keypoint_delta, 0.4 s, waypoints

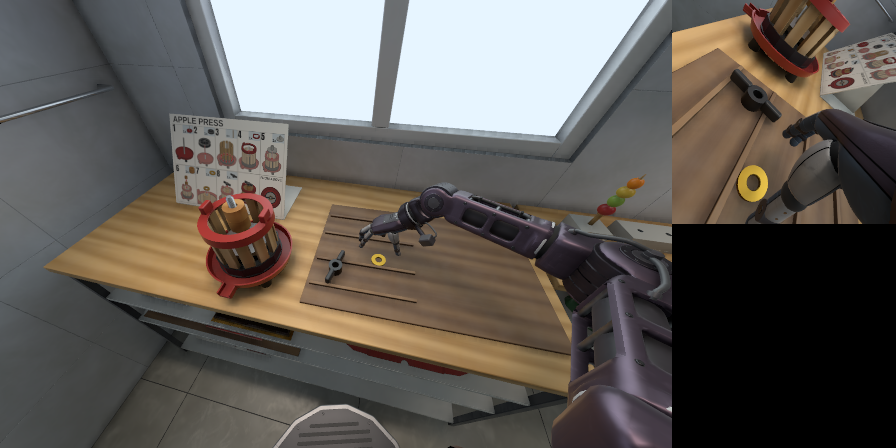R 115 462 378, 0 100 0, -94 0 33, 81, tips 13 -9 104, 19 88 105, 5 86 105, -8 34 55, -18 33 48. Base. Camera 526, 0 70 71, 100 0 0

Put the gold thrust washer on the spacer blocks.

R501507500478499507522499492t500515501i500485501m500492500r500500500l501500501 B500500500
